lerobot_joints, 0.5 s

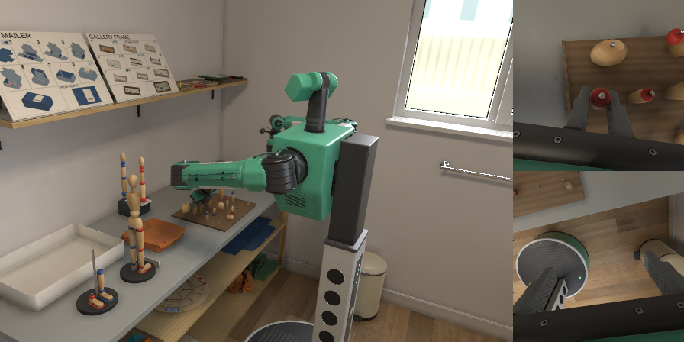R joints 21 86 -19 123 -92 94 -145, 420 -458 279, 0 0 -100, 0 -100 0, 110. L joints 77 3 -110 76 41 -57 85, 679 -105 77, 58 -13 -80, -21 -98 1, 21. Torso joints 701. Base. Camera -406 1335 927, 43 -83 -34, -88 -48 6
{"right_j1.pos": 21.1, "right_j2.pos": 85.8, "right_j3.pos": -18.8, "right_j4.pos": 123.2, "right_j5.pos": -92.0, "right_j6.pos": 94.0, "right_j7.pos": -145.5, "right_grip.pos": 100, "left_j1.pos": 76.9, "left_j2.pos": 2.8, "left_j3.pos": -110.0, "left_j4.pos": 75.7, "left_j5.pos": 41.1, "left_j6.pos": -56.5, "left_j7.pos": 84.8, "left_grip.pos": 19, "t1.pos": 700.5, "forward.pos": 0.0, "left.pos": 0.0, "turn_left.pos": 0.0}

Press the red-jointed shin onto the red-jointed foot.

{"right_j1.pos": 20.9, "right_j2.pos": 85.9, "right_j3.pos": -18.9, "right_j4.pos": 123.2, "right_j5.pos": -92.1, "right_j6.pos": 93.8, "right_j7.pos": -145.5, "right_grip.pos": 100, "left_j1.pos": 86.0, "left_j2.pos": 5.0, "left_j3.pos": -106.0, "left_j4.pos": 85.7, "left_j5.pos": 48.4, "left_j6.pos": -64.5, "left_j7.pos": 84.4, "left_grip.pos": 0, "t1.pos": 701.5, "forward.pos": 0.1, "left.pos": 0.1, "turn_left.pos": 0.0}
